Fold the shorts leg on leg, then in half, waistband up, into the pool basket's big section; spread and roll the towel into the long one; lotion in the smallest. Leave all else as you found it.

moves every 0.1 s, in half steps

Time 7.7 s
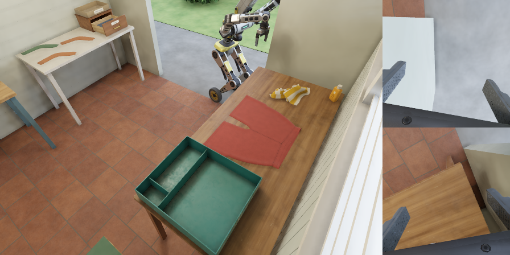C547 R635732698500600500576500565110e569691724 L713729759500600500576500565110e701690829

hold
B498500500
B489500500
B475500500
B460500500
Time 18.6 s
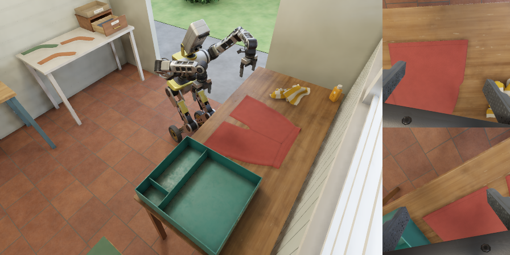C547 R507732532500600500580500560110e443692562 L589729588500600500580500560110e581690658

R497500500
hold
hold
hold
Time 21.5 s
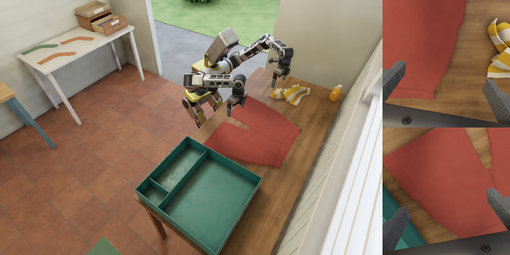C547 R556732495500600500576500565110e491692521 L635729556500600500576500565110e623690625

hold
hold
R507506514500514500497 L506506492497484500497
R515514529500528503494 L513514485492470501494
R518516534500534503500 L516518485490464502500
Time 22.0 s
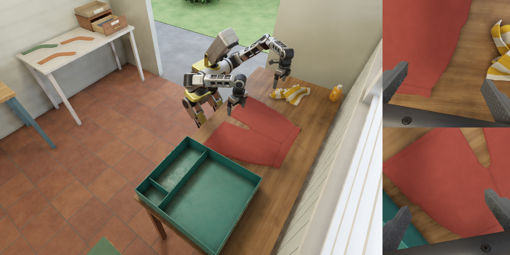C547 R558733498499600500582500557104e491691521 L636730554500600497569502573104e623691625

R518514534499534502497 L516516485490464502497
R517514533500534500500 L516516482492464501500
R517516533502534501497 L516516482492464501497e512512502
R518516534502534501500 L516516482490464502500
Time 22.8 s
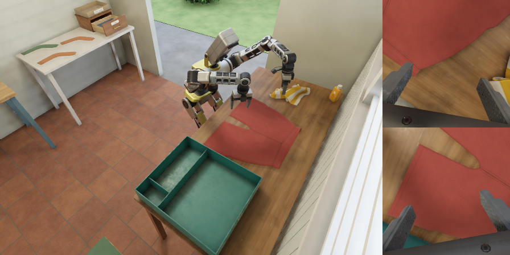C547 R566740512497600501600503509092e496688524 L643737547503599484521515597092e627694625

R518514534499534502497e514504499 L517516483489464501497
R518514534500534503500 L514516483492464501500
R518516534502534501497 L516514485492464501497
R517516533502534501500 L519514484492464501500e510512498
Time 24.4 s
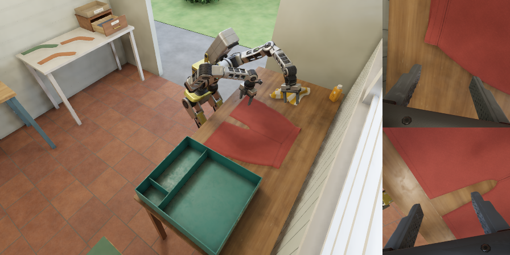C547 R581755543493600505558508419069e514685535 L656753531519592467427536558069e631702620

R516524546497534503500 L510526477485474511500e513526490
R516524546499534502500 L509526474485474511500e511524491
R516522543497536503495 L509526474487472510495
R516522543499536504500 L508526475487472510500
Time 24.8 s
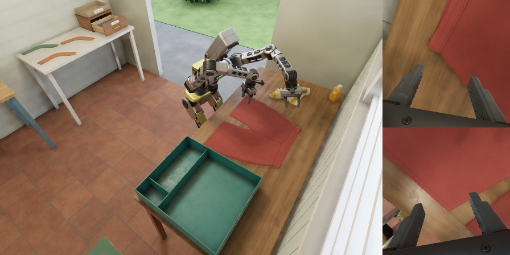C547 R584760553492600505534507406064e521683541 L658759526519590461414534538064e633707618

R518524544500534503500 L510526477485472511500
R516524546499534502500 L511526475485472511500
R515524544497536503495 L511524475484472510495
R515524544499536504500 L508524475484474510500
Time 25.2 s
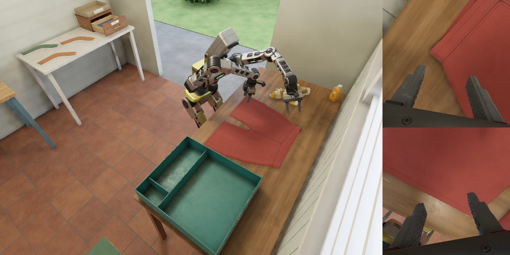C547 R588765563491599506508506401059e527683548 L660764520520587455406530515059e633710615

R518524544499534504500e528512519 L510526477485474511500
R518524544497534503500e528516511 L511526475487472510500
R518524544499536502495e528516508 L511526475487472510495
R516524546499536502500e528516511 L508526475485472511500e503526487
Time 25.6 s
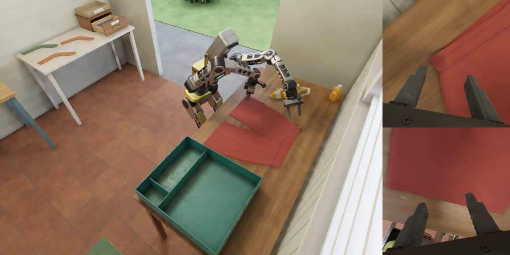C547 R591770571490599506485505401054e533686552 L662769516523584451403524496054e633713611

R516524546497534503497e529520512 L511526478485472511497e508532488
R518524544497534503500e528522513 L512526476485472511500e502526486
R516524543499536504500e528522513 L511524475485474511500
R518522544500536503500e527522515 L510526477487474510500
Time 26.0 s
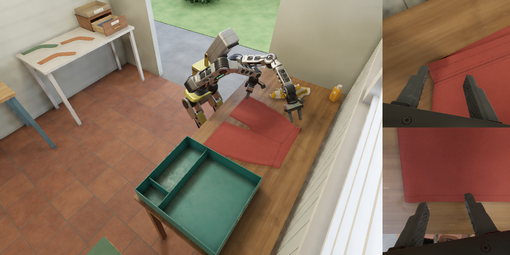C547 R595775581490599507460503409051e540691555 L664775510526581447405514473051e633719608

R516522543499532502500e526522509 L511524478487474510500
R509514526499520502500e520528486 L506514487490484505500e498514490
R502504510499508502497e514534459 L501504496496494502497e503508500
Re509540447
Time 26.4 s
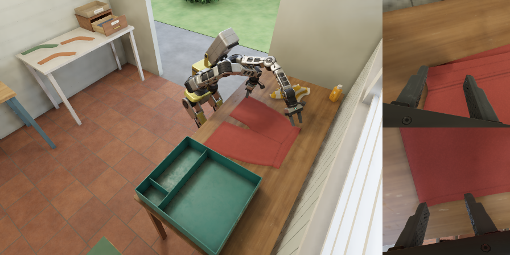C547 R597779588489599508443501418048e544697552 L666779507530578445409506459048e632722606

Re509546447
Re510552451
Re511554457
Re510558461
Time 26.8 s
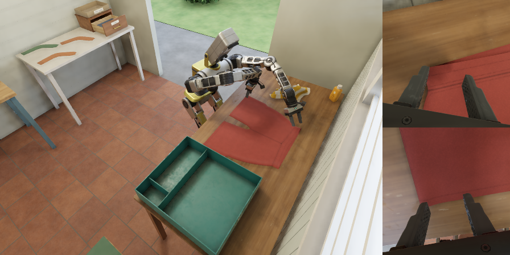C547 R597779588490599508443501418048e546707542 L666779507530578445409506459048e632722606

Re510566464
R502504504500502500500e512562476 L503502497499498502497
R509512521500516500500e517538501 L505510488493488505497
R513518534500526503500 L507520482489480507500
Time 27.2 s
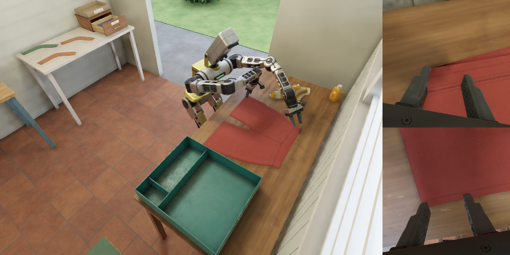C547 R598780590490599509439501421048e549719538 L666780506531578445411503455045e632723605

R508512525500518503500 L505514488493484505500
L503506497
R500500500
hold
hold
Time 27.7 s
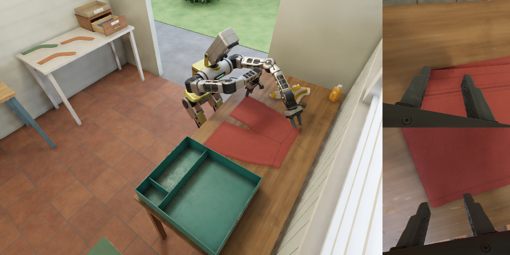C547 R599781593490599510433500426048e551720540 L667782504533577445414500449045e631724603

hold
R500512500 L500508500
R500522500 L500518500
R498526499 L498524499
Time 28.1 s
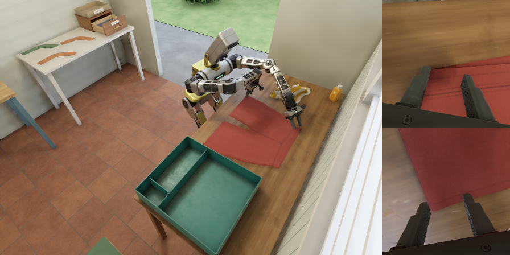C547 R599784593490599510433500426048e551721540 L667784504533577445414500449045e631725603

R498526499497500500500 L498524499
R498526499 L500524500
R500526500 L500522500
L500512500
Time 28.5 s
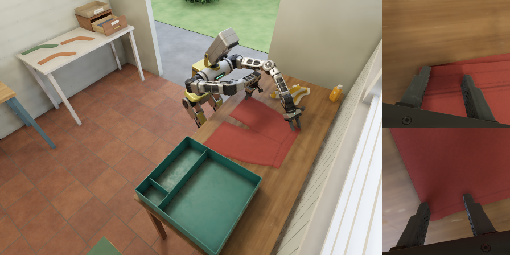C547 R599789592489599509433499426048e552723540 L667788504533577445414500449045e631727602

R500504500
hold
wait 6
R500502500 L500502500
R500504500 L500504500
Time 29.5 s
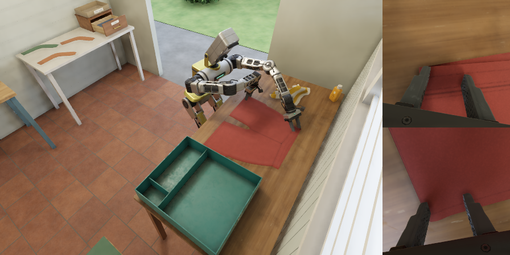C547 R599790592490599509433499426048e552723540 L667789504533577445414500449045e631728602

R500506500 L500508500
R500506500 L500508500
R500506500 L500508500
R500506500500500500497 L500508500
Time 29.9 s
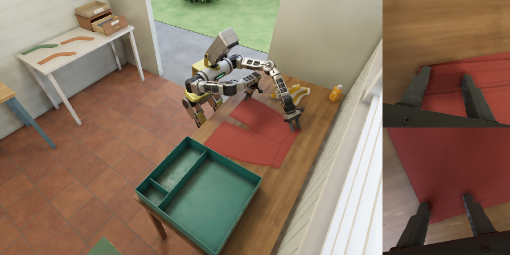C547 R599791592490599509433499426047e552724540 L667790504533577445414500449045e631728602

L500508500
R500504500 L499508502
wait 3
R500502500
hold
R500504500
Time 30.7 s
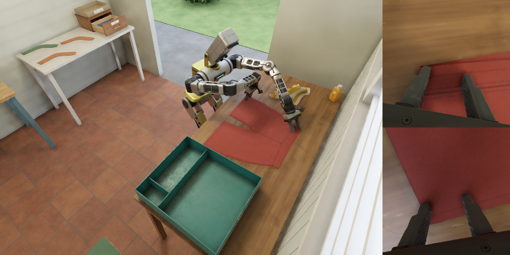C547 R599792592490599509433499426045e552724540 L667790504533576444414500449045e631728602

L500510500
R500504500500500500496 L500510500502500501496
hold
R500506500
hold
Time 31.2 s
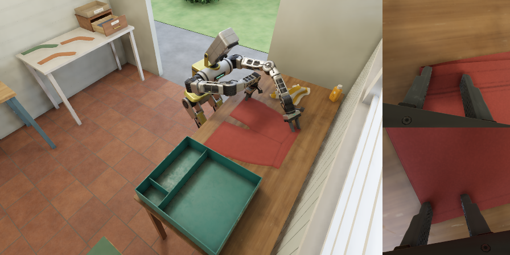C547 R599792592490599508433500426042e552724540 L667791504533576444414500449041e631729602

R500506500502500501495 L499510502500500500495
hold
R500504500 L502510501502500501500
hold
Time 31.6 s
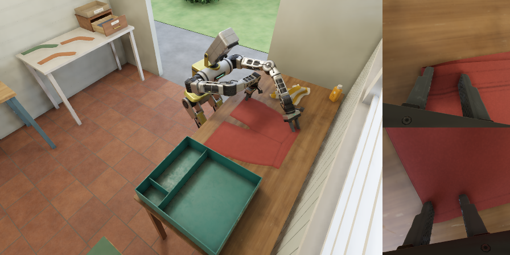C547 R599792592490599509433500426037e552724540 L667791504533576444414500449037e631728602

R500506500500500500495 L500510503502500501495
hold
hold
hold
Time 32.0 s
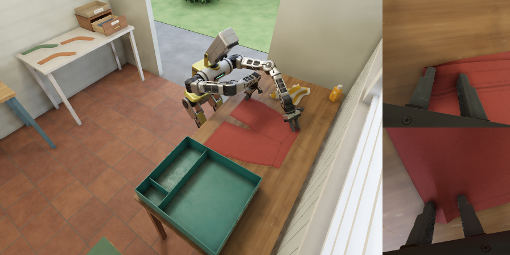C547 R599792592490599509433500426032e552724540 L667790504533576443414500449032e631728602

R500506500502500501495 L500510500502500501495
L500512500
hold
hold
R500506500500500500495 L502512501503500503495
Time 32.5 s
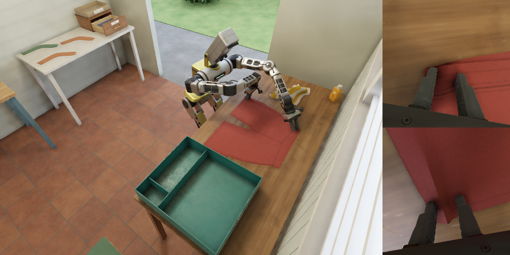C547 R599792592490599509433500426028e552724540 L667791504533576443414500449027e631728602

hold
hold
hold
R500506500502500501495 L500512503503500500495
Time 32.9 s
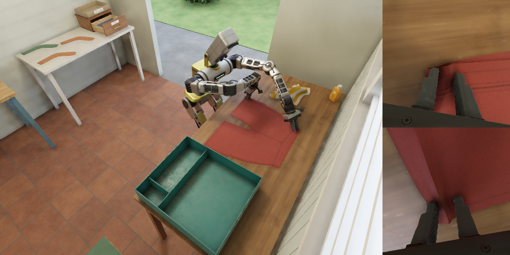C547 R599792592490599509433500426023e552724540 L667791504533576444414499449023e631729602

hold
L500512500
L500512500502500501500
R500506500500500500495 L500512500502500501495
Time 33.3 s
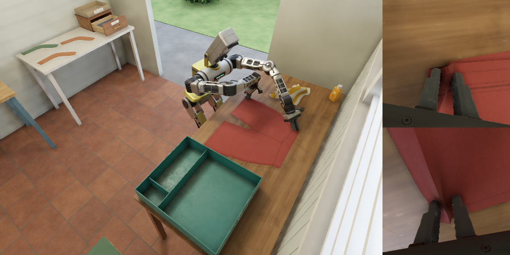C547 R599792592490599509433500426014e552724540 L667791504533576444414500449014e631729602

hold
hold
L500514503
R500504500502500501495 L500514503502500501496
L502512501
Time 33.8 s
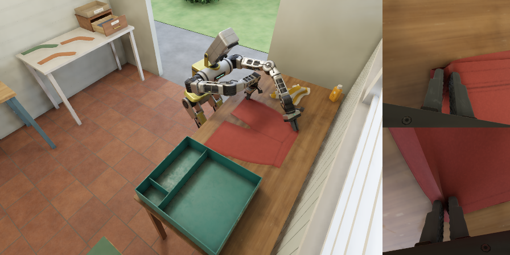C547 R599792592490599509433500426009e552724540 L667791504533576444414500449010e631729602

hold
R498506499
R498506499499500502497 L502514501502500501497
L502514501502500501497
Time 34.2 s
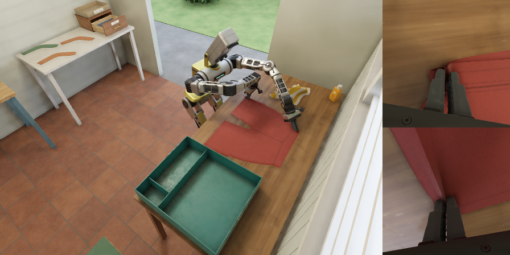C547 R599792592490599509433500426004e552724540 L667791504533576444414500449006e631729602

R501506498500500500503 L502512501
hold
R500506500502500501495
hold
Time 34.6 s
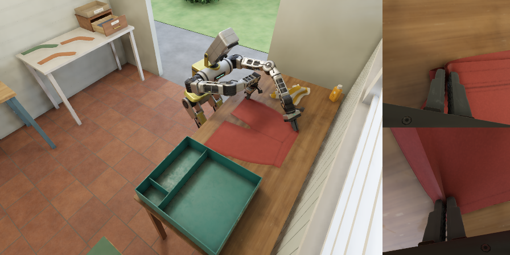C547 R599792592490599509433500426005e552724540 L667791504532576443414499450006e631729602

hold
R500504497
hold
hold
R500506500
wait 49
R499494502502500501500 L500502506
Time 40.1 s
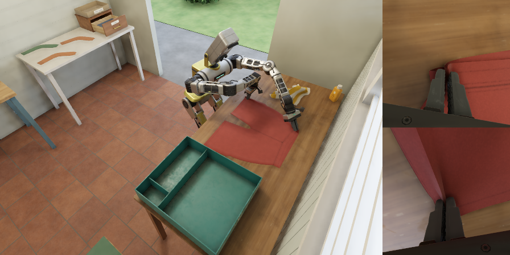C547 R599792592490599509433500426003e552724540 L667790504532576444414499450006e631729602

R498484506504500501500 L501492511503500500500
R498478506506500500500 L501482511503498500500e508492512
R498476506507500498500 L501476511e510492513
R498476509507500498500 L499476510502500501500e507488514
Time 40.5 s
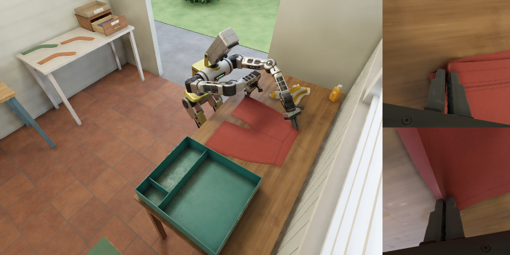C547 R598787594491599513433504426002e551723538 L667787507533577445414500449006e633727605

R498476509507500501500 L501474511e505484512
R497474513508500499500 L501472517e508480515
R497472519513500498500 L505472522503500500500e509478523
R496472523513498498500 L503470524
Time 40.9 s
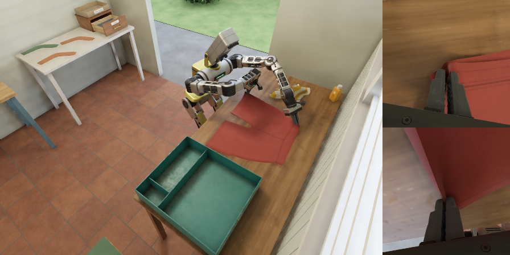C547 R598781597491598520433509427002e550722537 L667781511532578446414501449006e634722608

R496472523514498499500 L502472525
R496472523514498499500 L504472527
R495472522513498498500 L503472524
R495472522513498498500 L503472524502500501500
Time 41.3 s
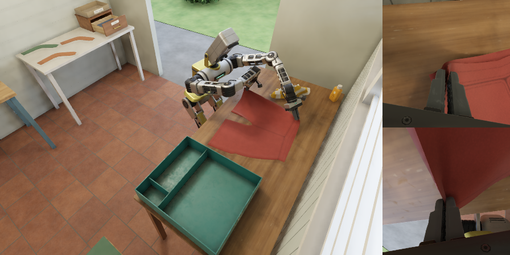C547 R597775602492595529434517427002e549722536 L668775516532578446414501449006e636718614

R495472522514498496500 L502470525
R495472525515498497500 L502470525502500501500
R496472523514500499500 L505472525
R496472523513500498500 L503472524
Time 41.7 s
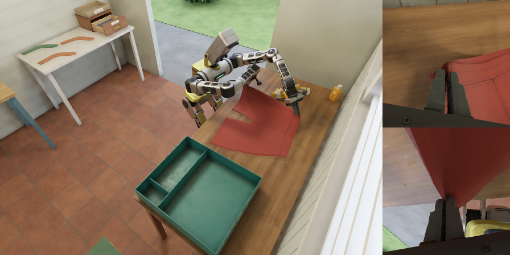C547 R596769606494592539435526428002e548722534 L669768522532578447414500449006e638714620

R495472522513498498500 L503472524
R495470522513498498500 L502470525502500501500
R495472522514498499500 L504472527
R496472523514498499500 L505472525
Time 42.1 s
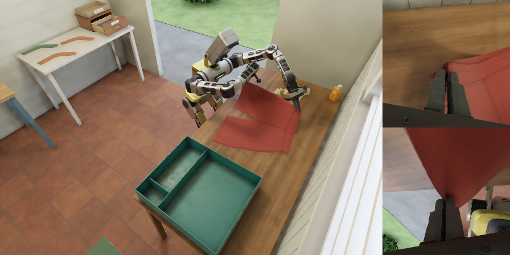C547 R595763611495588547436533430002e548722534 L669762527531579447414500449006e639711626

R496474520513498498500 L503474521
R497482513 L501482514
R498494506503500500500
hold
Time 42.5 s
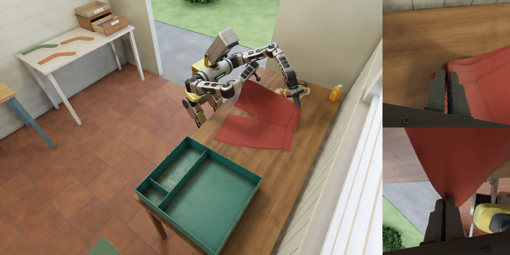C547 R594760613495586551437537432002e548722534 L669759530531579447414500449006e639710629

hold
hold
hold
hold
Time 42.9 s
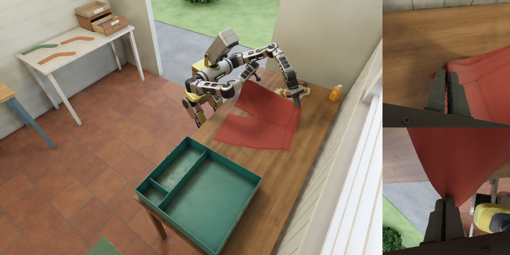C547 R594760613495586551437537432002e548722534 L669759530531579447414500449006e639710629

R499500502
hold
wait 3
R498488506504498498500 L500494513
R495476512507496498500 L499488523500498500500
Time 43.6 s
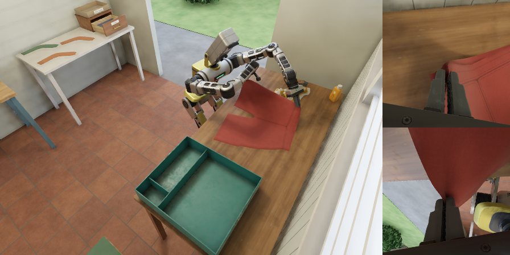C547 R594758614495585552438539432002e548722534 L669759531531579448414500449006e639709630

R494470516508496499500 L498484530
R495470515507496501500 L497486529
R494470513508496499500 L498486530500498500500
R494470513508496499500 L498486530
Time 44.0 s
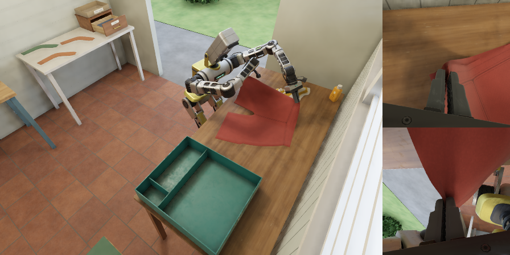C547 R593752617494582557440543432002e548721534 L669755538532579448415500448006e640708637

R494472513507498498500 L498484527500498500500
R495470515507496498500 L499486528
R494470513508496499500 L497486529500498500500
R495472512507496501500 L498488527
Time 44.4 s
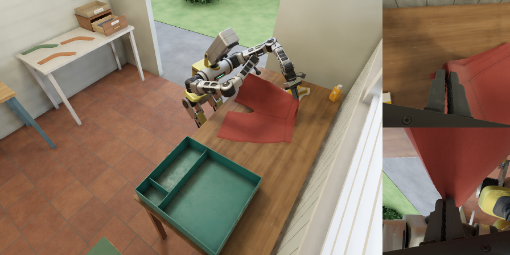C547 R592745620493579561442546433002e548720535 L668752544533579448415500447006e640707643

R496484507 L497492516
hold
R500500500501500498500 L500500500
hold
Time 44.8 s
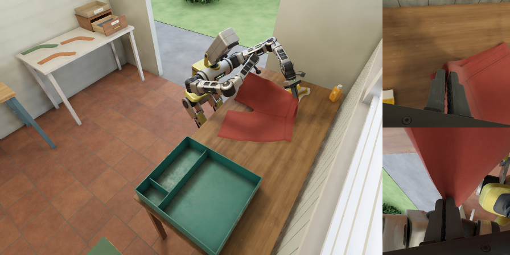C547 R591744621493579561443547433002e548720536 L668752545533579448415500447006e640706645

hold
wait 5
R487490484498498499500 L497502495500496500500
R476482466497498495500 L492504491498492499500
R471478457495498493500 L489504488498492499500
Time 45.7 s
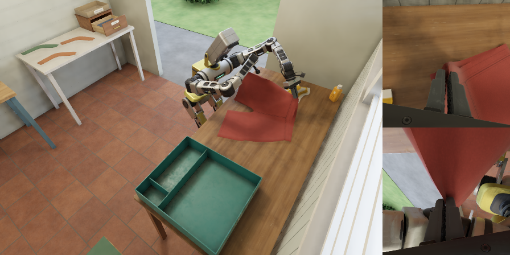C547 R589742617494579560444548432002e546719533 L667752544534579449417500444006e640706644

R473480458495496496500 L489504488498492499500
R473480458495496496500 L490506487498492499500
R474480457495496493500 L490506487497492497500e500504487
R473478458495496493500 L491504489498492499500e503510487
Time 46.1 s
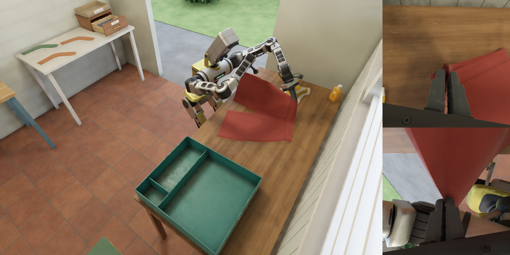C547 R583738608496582557448547429002e539717526 L665753541538578450420500439006e639705641

R471478460495496496500 L491504489498492499500e502508486
R473480458495496496500 L490504487498492499500
R474482457497496495500 L490506487498494499500
R475486452497496495500 L492506488498494499500
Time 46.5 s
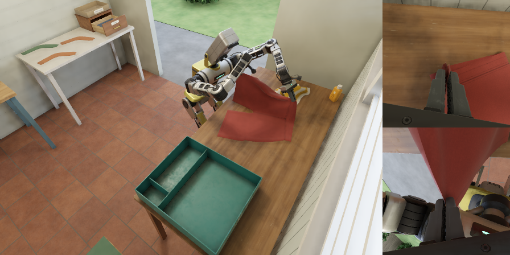C547 R577734599498584555452547426002e532716521 L663754539542577451424500435006e639706637

R478490449498498493500 L493508486498494499500
R479492448498498493500 L495508485500492500500
R480494446498498493500 L495506485500492500500
R480494446 L495506485500494500500
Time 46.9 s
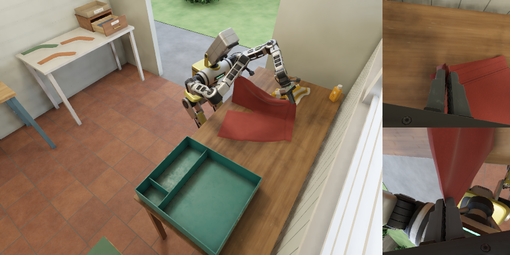C547 R573732589501585553455548425002e524718514 L662756536544577453427500432006e637705633

R477494446498500496500 L495506485500494500500
R479494448498498493500 L495506485500494500500
R480492446498498493500 L493506484500494500500
R480492446498500493500 L495506485500494500500
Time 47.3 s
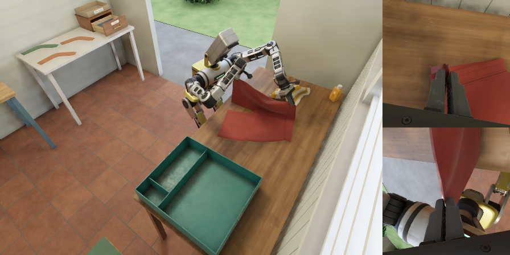C547 R568730576505585553458550424002e515720509 L660757532546577456431500428006e636705628

R480494446498500493500 L495506485500494500500
R479504445497498495500 L493508481498492499500
R480514446498496496500 L491512477498492499500
R480518446 L490512475498492499500
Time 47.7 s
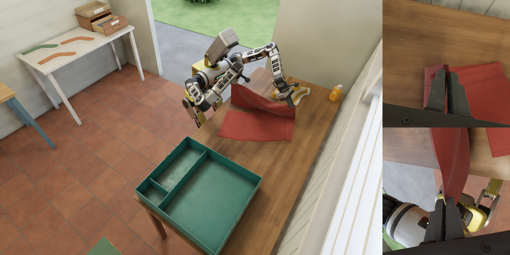C547 R563731564508585551461550423002e507724506 L659759528549576458435500424006e634706622

R479518448497498497500 L491510474498494499500
R479518448498498496500 L491510474500494497500
R480518446498496496500 L490512475500492497500
R479518445498496496500 L490512475498492499500
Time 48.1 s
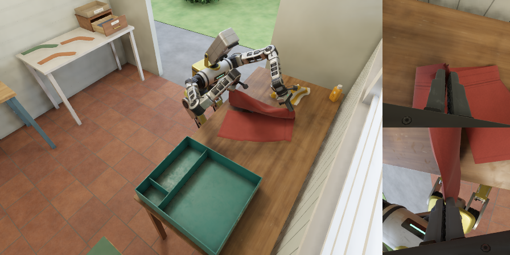C547 R559735552509586551464551422002e499729503 L657762523552575460439501421006e631707615

R479518445497498497500 L491512474498492499500
R480518446497498497500 L489510472498492499500
R480520449498498496500e454506498 L488510474498494499500
R482528453500498494500e453504499 L491514477498494499500
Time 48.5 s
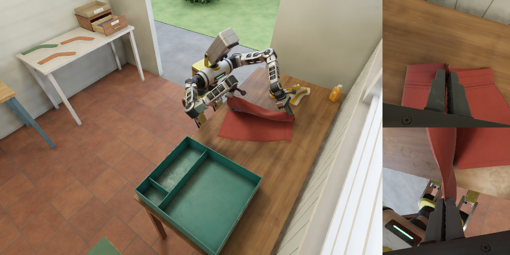C547 R555739541511586550466550420002e490732502 L654764517555575462443500418006e628709608

R484536457501498496500 L493518481498494499500
R486542461504498495500 L493520481500494500500
R484542463502500494500 L493522481500494500500
R484542460502500494500 L493520478500492500500
